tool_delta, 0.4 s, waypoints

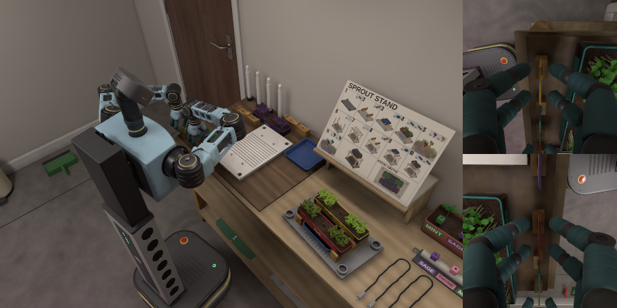R -273 1178 1295, 0 100 0, -78 0 -62, 20, tips 19 -18 131, 19 18 131, -19 18 131, -19 -18 131. L -371 1179 1421, 0 100 0, 80 0 61, 20, tips 19 18 131, 19 -18 131, -19 -18 131, -19 18 131. Base. Camera 1254, -7 70 71, 100 10 0

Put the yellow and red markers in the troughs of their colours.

R500500505500500500493t500505500i500495500m500495500r500506500 L499500505500500500493t500495500i500505500m500505500r500494500 B500500500
